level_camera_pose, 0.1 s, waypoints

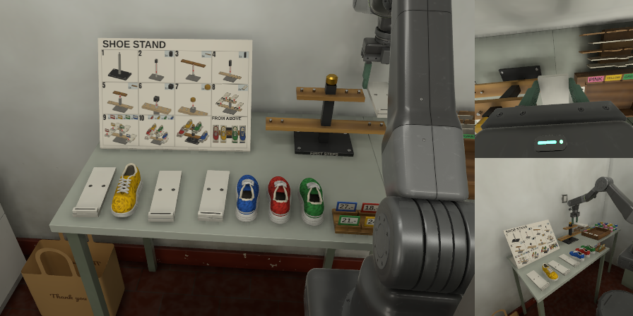R 380 519 1036, 0 100 0, 100 0 -8, 57. Base. Camera 687, 0 60 80, 100 0 0
R595630509500600500600500492057 B500500500

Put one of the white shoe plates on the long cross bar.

R595639509500600500600500492046
